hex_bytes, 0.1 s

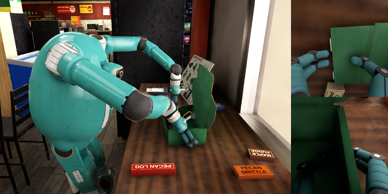R 213 521 896, 60 79 -7, -5 -5 -100, 6, tips 0 -10 128, 12 13 130, -12 12 128. L 172 512 1295, 0 100 -10, -3 -10 -99, 45, tips 0 32 129, 12 -31 131, -12 -30 131. Base. Camera 527, 0 32 95, 100 1 0

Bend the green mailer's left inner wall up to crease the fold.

8188057CF7FB77A7E3FFA800800800800800800800800800800800800800800800A44800800800800800800800800800800800800
